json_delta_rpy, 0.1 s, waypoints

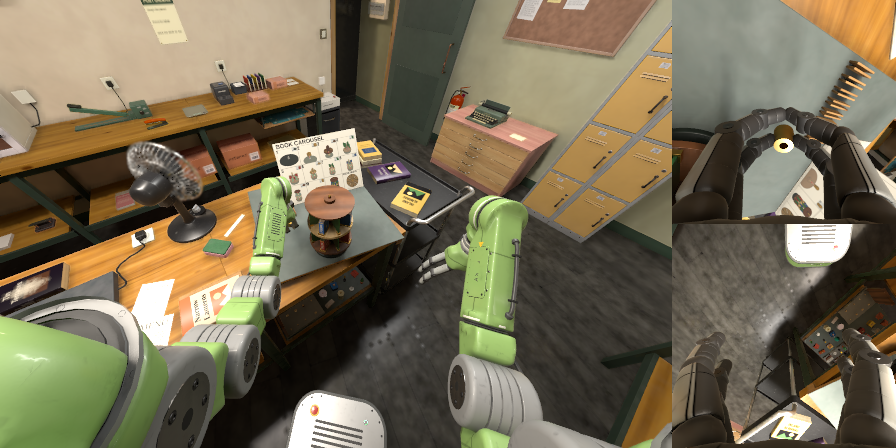R 468 -247 217, 0 0 -100, 0 100 0, 126, tips 18 -74 147, 18 74 147, -18 74 147, -18 -74 147. L 665 315 119, 28 14 -95, 56 78 28, 0, tips 18 7 144, 18 -5 142, -18 -16 147, -18 17 147. Base. Head 10 48. Camera 112 14 792, 66 12 -75, 17 -98 0

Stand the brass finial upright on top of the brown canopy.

{"right": {"position": {"x": 0.6, "y": -0.1, "z": -0.3}, "rotation": {"roll": 0.0, "pitch": -0.1, "yaw": 0.0}}, "left": {"position": {"x": -12.4, "y": 7.0, "z": 0.6}, "rotation": {"roll": 13.8, "pitch": -0.9, "yaw": -13.2}, "grip": 0.11, "thumb": {"thumb_x": 0.0, "thumb_y": 8.1, "thumb_z": 3.1}, "index": {"index_x": 0.0, "index_y": -9.6, "index_z": 4.0}, "middle": {"middle_x": 0.0, "middle_y": 2.9, "middle_z": 0.0}, "ring": {"ring_x": 0.0, "ring_y": -3.0, "ring_z": 0.0}}, "base": {"forward": -0.2, "left": -0.3, "turn_left": 0.0}, "head": {"pan": -0.4, "tilt": -0.2}}
